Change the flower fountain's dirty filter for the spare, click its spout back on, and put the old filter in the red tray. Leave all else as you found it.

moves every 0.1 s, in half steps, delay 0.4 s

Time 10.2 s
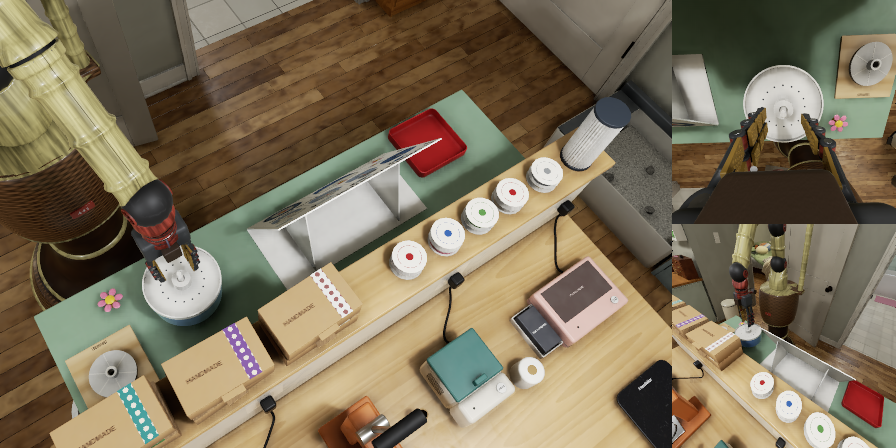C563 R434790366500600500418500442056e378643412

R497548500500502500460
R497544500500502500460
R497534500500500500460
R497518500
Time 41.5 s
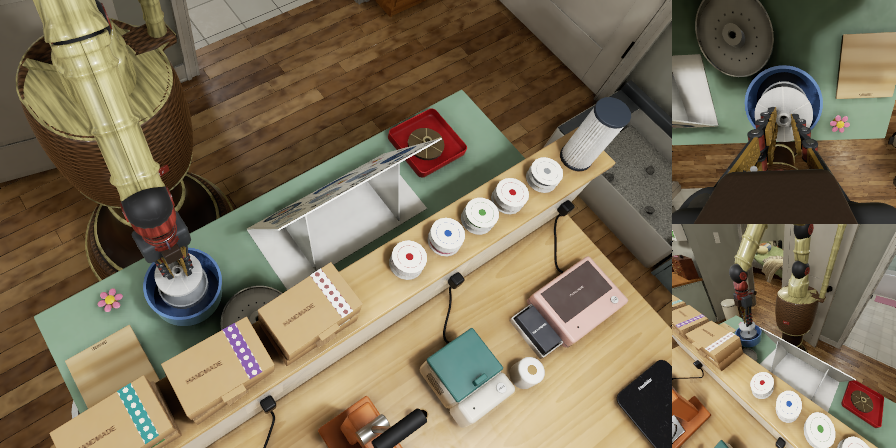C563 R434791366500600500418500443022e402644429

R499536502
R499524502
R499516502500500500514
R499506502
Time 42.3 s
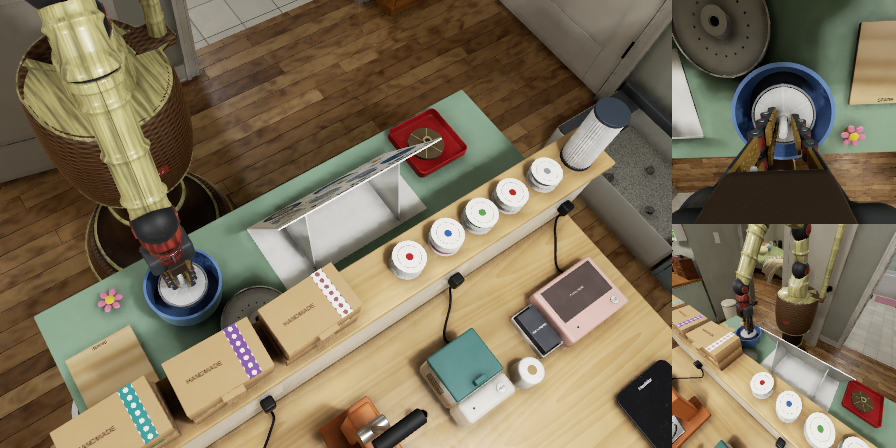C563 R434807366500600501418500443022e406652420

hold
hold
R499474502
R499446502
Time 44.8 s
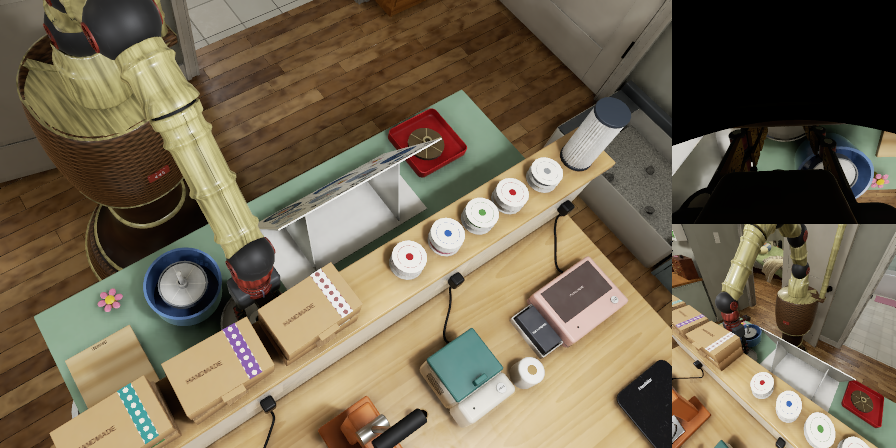C563 R477804349500600500418500443056e428665412

R496556502500500500460
R497548500500500500460
R496536502498500499460
R497518500
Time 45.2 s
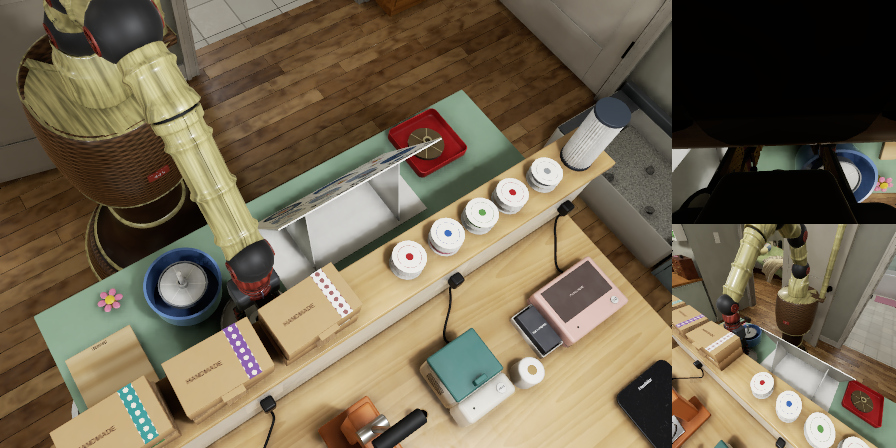C563 R477810350500600500418500443056e429669410

hold
R499496502500500500460
R499496502500500500460
R497496500500500500460
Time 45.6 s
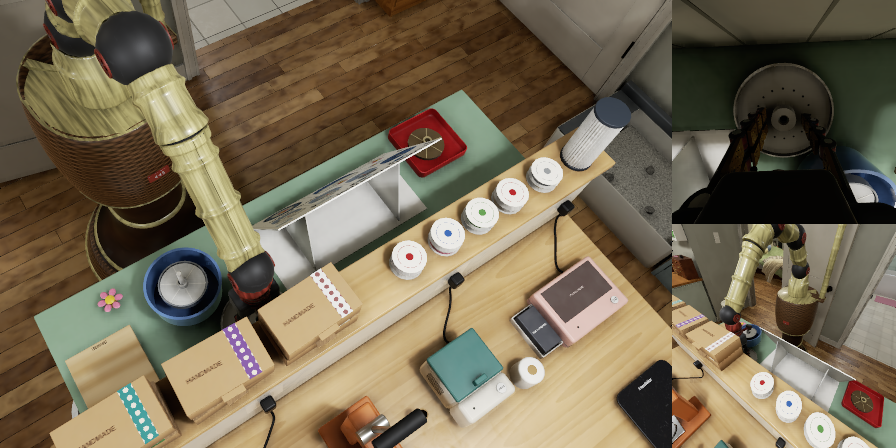C563 R476820349500600500418500443056e431674408

hold
hold
hold
hold
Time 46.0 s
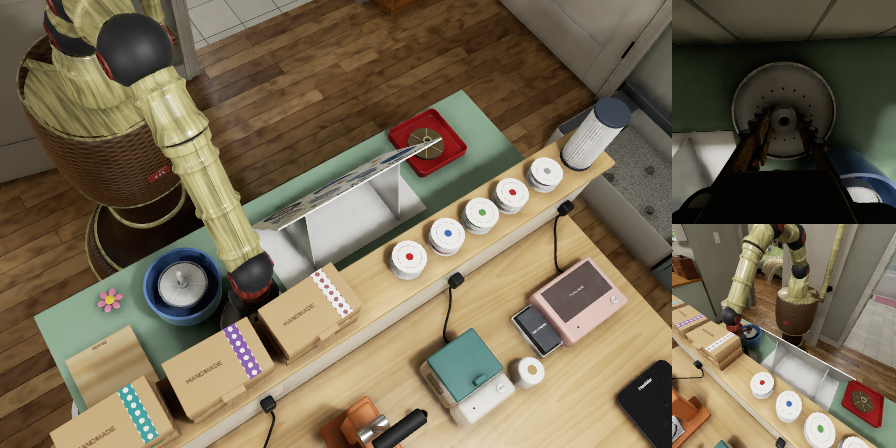C563 R476820350500600500418500443039e431674408

R499470502
R499442502
R500410500
R496394502
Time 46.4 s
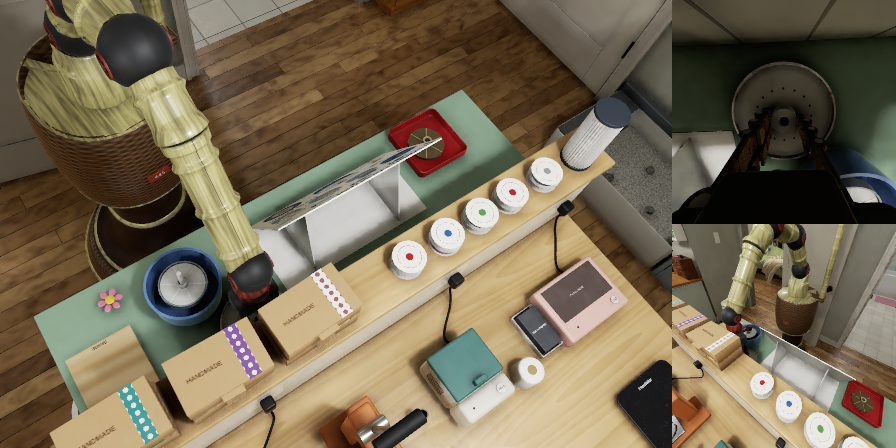C563 R476820350500600500418500443039e431674408

R496386502
R489390504
R462412516
R430436527
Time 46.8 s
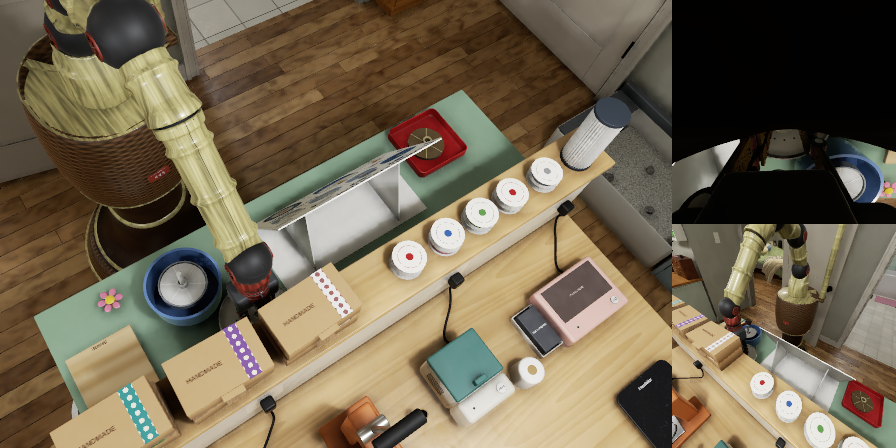C563 R476807350500600499418500443039e429668411

R407464536
R398484539
R395498539
R398500539
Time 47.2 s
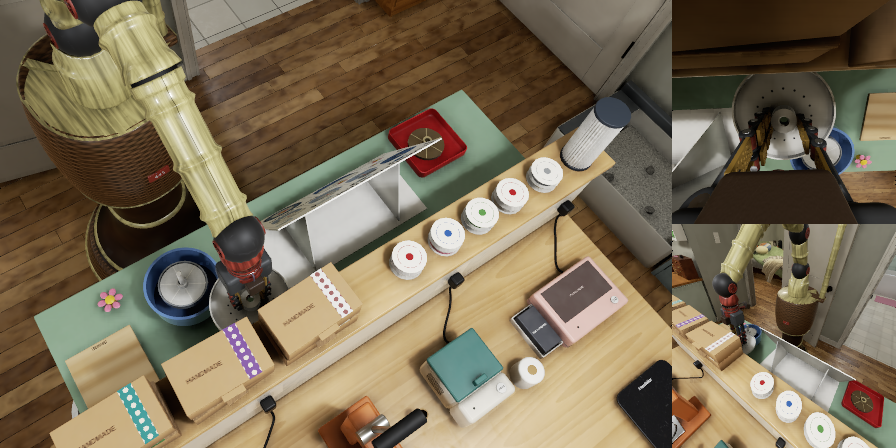C563 R472788352500600499418500443039e422656419

R406500538
R417498534
R440502524
R462508516
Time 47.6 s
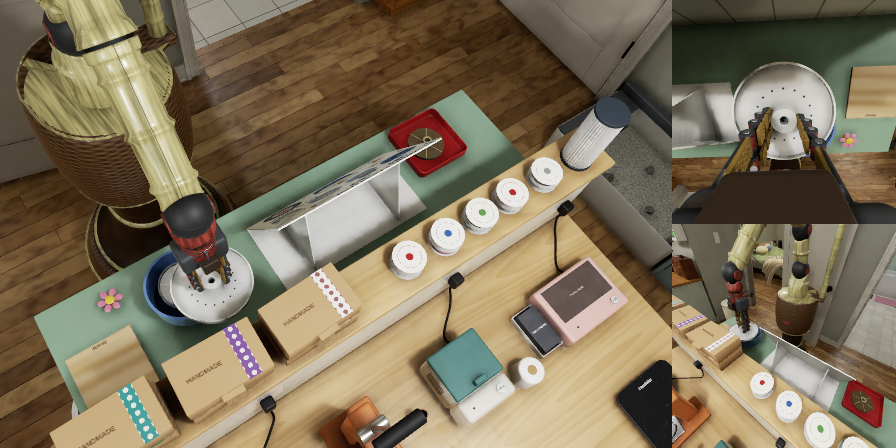C563 R448785361501600499418501443039e407645428

R482516506
R493518502
R498512503
hold
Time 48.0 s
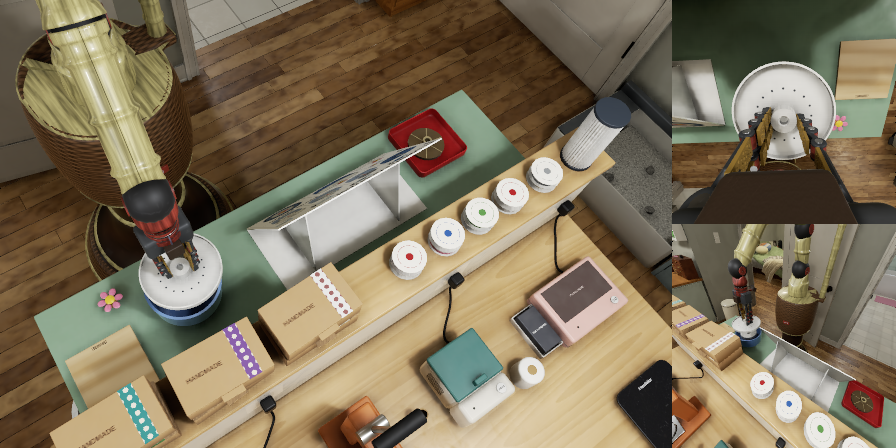C563 R435786366501600500418500443039e401642432

hold
hold
hold
R500502500
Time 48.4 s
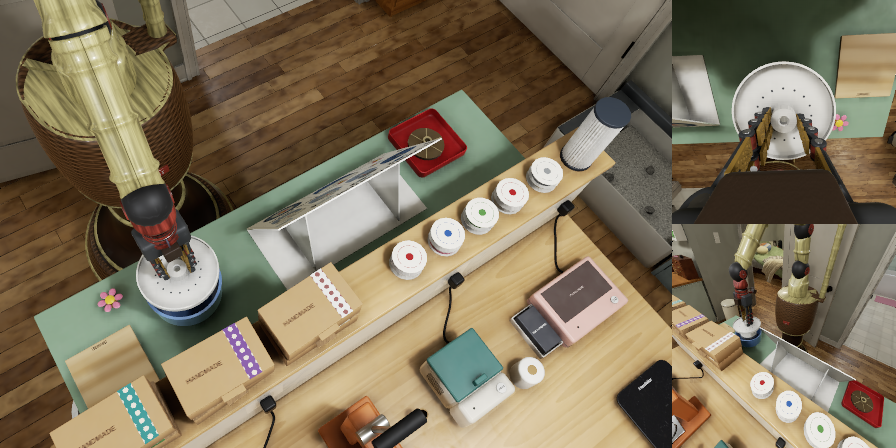C563 R434789366500600500418500443039e401643431

R500506500
R499508502
R499506502
R499506502
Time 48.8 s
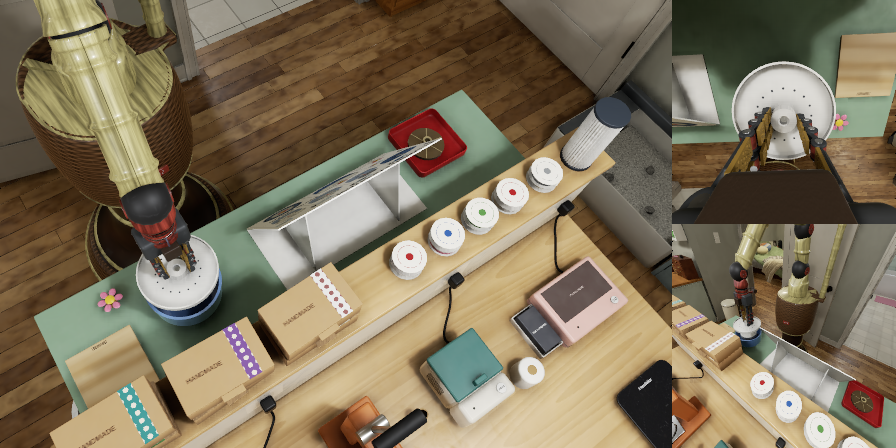C563 R434789366500600500418500443039e401643431

R499506502
R499508502
R499508502
R499506502
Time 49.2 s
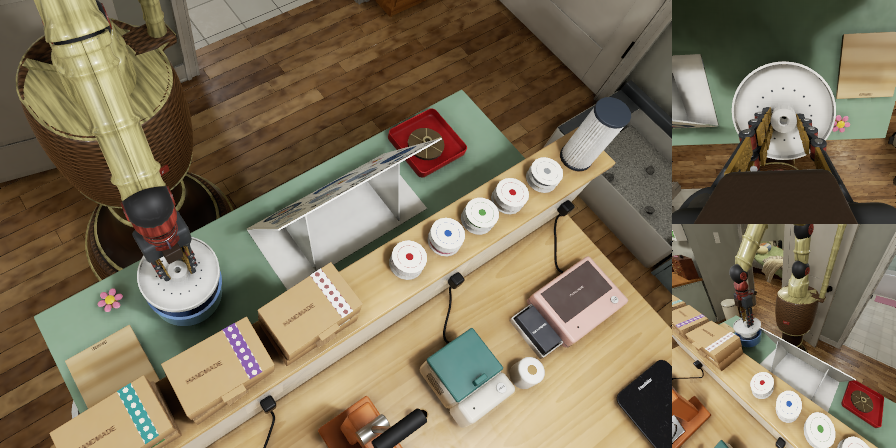C563 R434792366500600500418500443039e402644429

R499506502
hold
hold
hold
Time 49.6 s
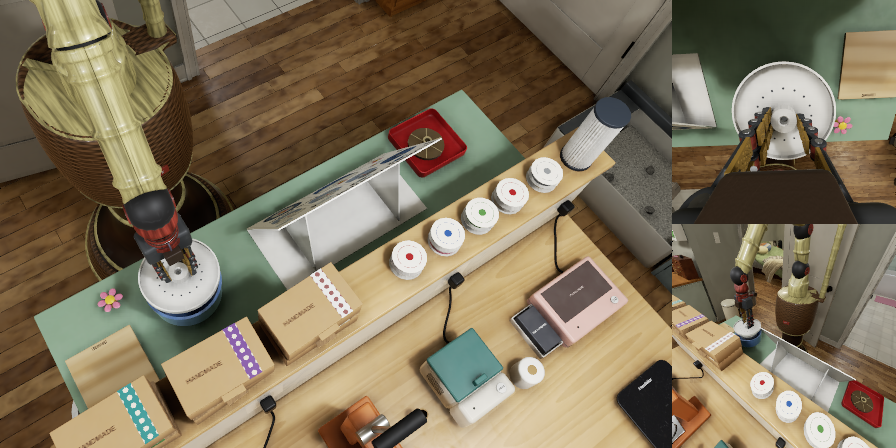C563 R434794366500600500418500443039e402645428

hold
R497516500
R497534500
R499538502
R500524500
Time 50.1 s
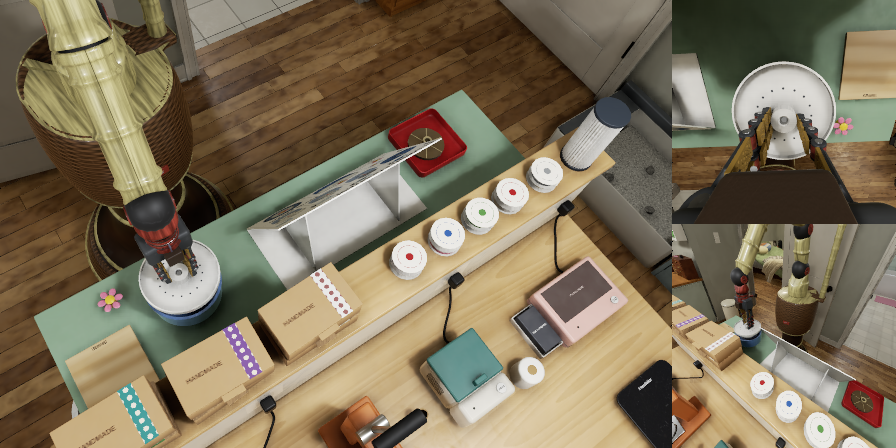C563 R434795366500600500418500443039e403646428

R499516502
R498512503500500500513
R499506502
R499500502
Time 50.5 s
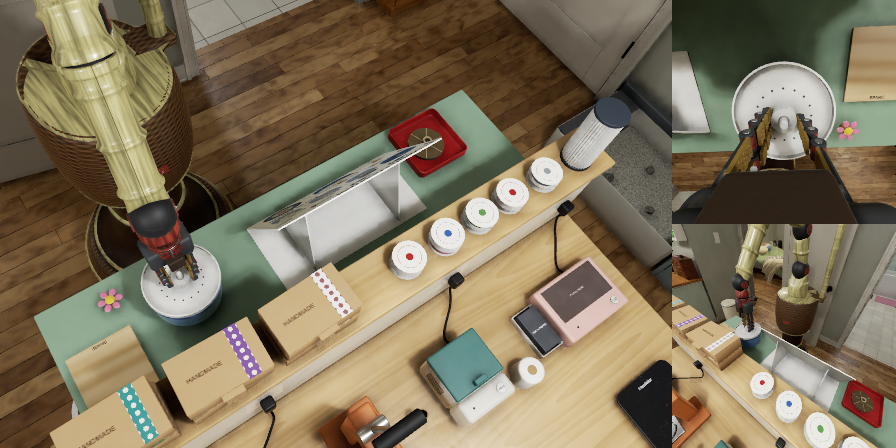C563 R434802366500600500418500443039e405650424

hold
hold
hold
hold
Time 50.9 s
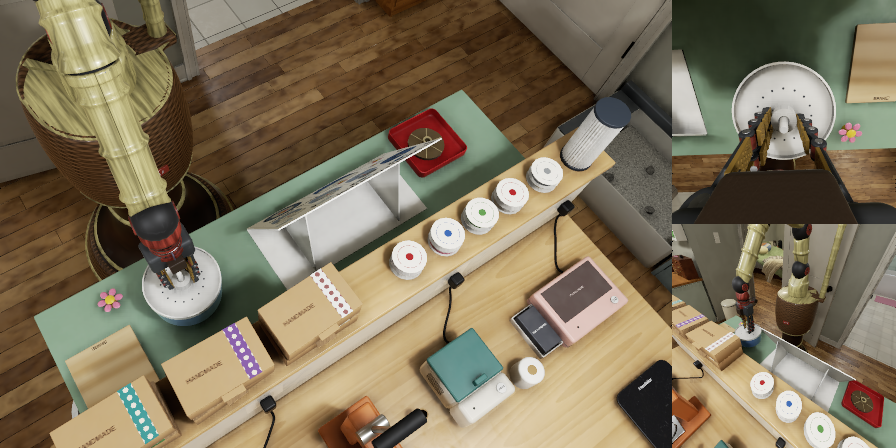C563 R434804366500600500418500443044e405651422

hold
R499468502
R497438500498500499516
R487412497498498499500
R470412496500494500500
R437442489502484501500
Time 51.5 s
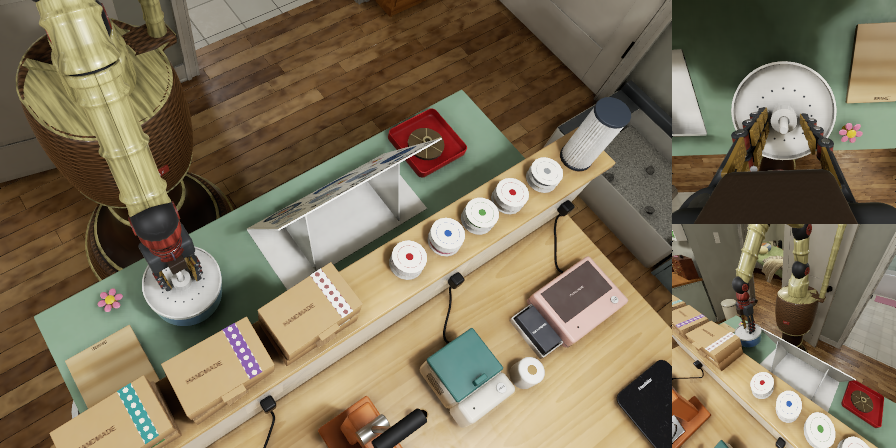C563 R434804366500600500418500443052e405650423

R408478481502474501500
R389500476502470501500
R386504476500468503500
R391514480499466502500
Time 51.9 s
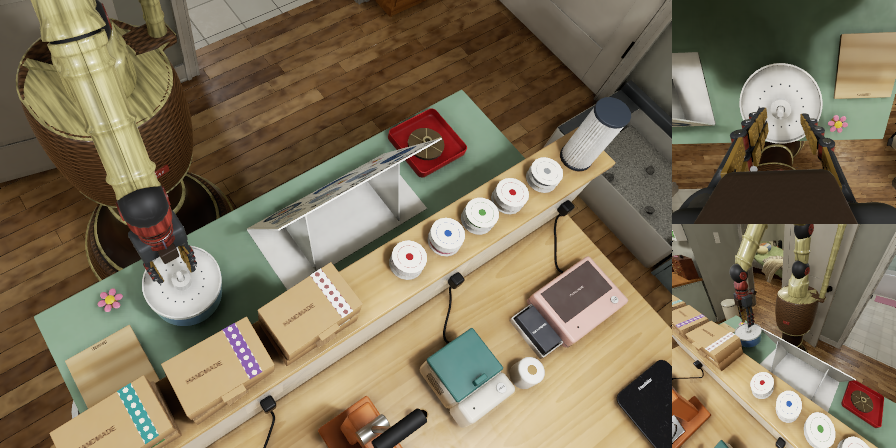C563 R431789366501600499419500441057e400643431

R403530484499468502500
R426562487500480503500
R452586490
R475586496
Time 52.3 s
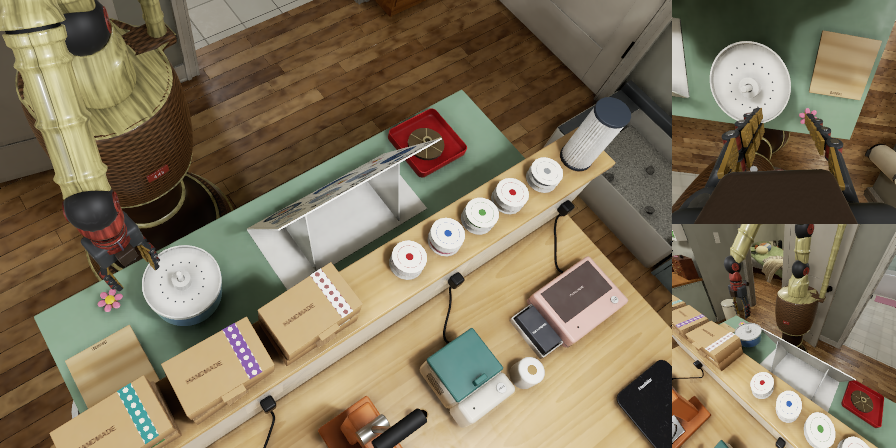C563 R411787361501600500433501426068e391641431

R490562500
R499532504
hold
hold
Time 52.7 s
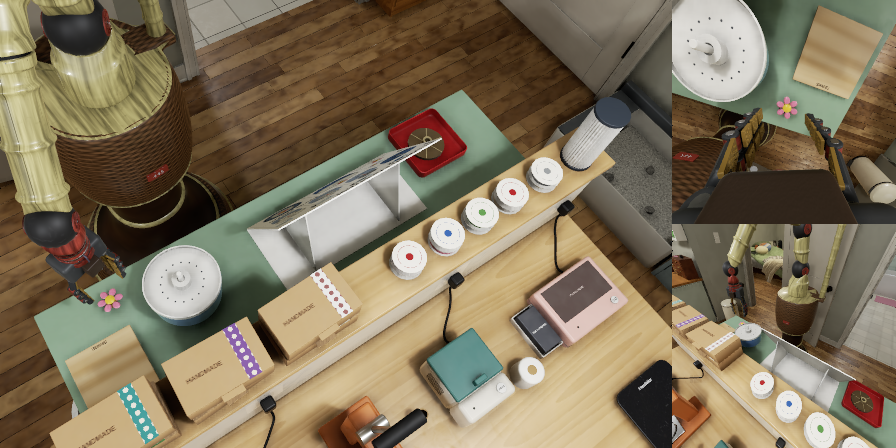C563 R395799358501600501445502417068e386647421

hold
R498516503
R496536505
R498548506500502500500
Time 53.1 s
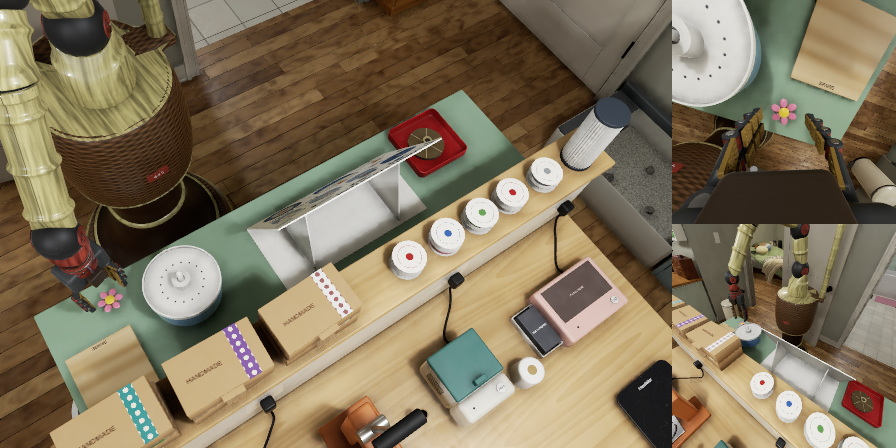C563 R394808357500600501445501417068e386652416

R499548504497502500468
R499542504497502500500
R498532506
R500516503
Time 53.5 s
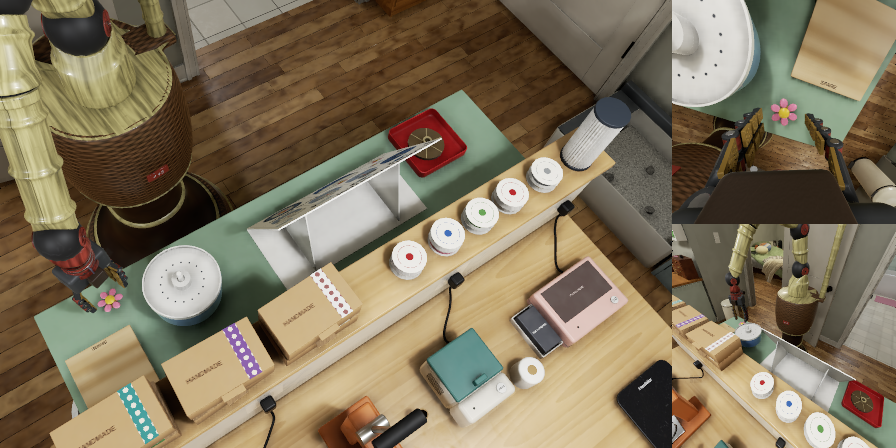C563 R394812358500600501445501417068e386654414

hold
hold
hold
R499496502
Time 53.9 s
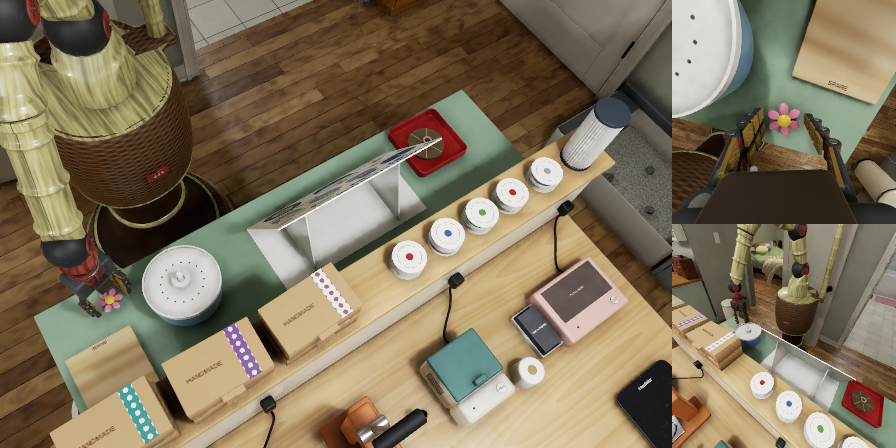C563 R394821358500600500443500418062e387660408

hold
R499492502
R500472503
R500446503
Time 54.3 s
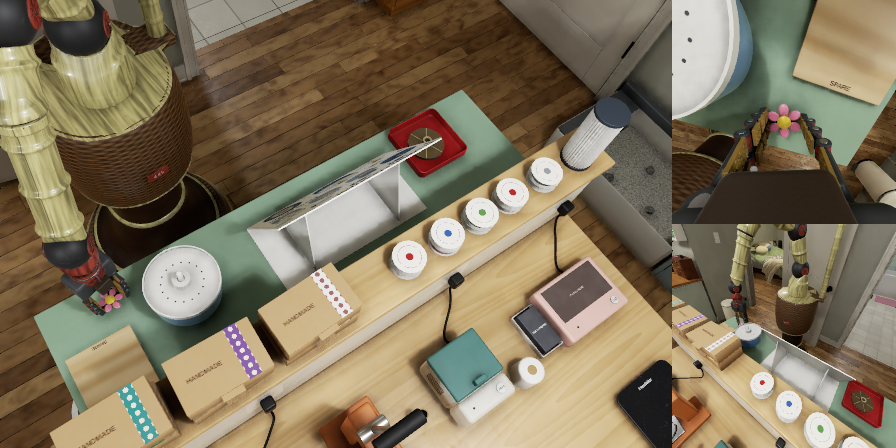C563 R394822358500600500443500418048e387660408

R500418503
R501402506
R502394504
R509396505
